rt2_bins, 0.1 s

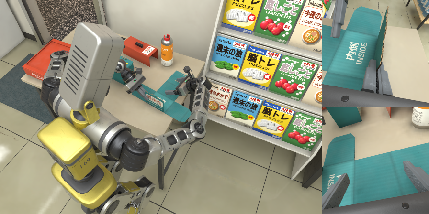R 559 9 40, -7 81 -58, 100 7 -3, 101. L 408 61 50, 6 -77 -64, -100 -7 0, 1. Base. Camera -218 -579 1146, 45 40 -80, 64 -77 -2

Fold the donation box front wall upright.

0 126 128 128 129 129 127 21 114 126 128 128 128 128 248 128 128 128
